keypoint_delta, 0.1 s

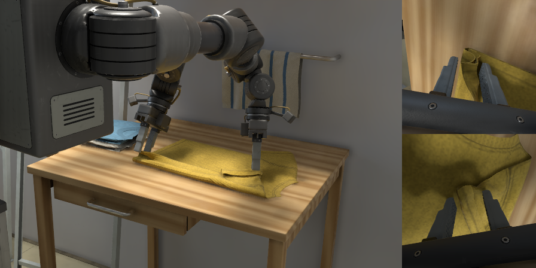R 159 485 1246, -2 95 -32, -9 -32 -94, 39. L -155 488 1357, -29 86 -42, 48 51 71, 33. Base. Camera 524, 1 31 95, 100 -3 0

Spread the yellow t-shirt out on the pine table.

R500496499500500509501504508 L499495499505504508504507506
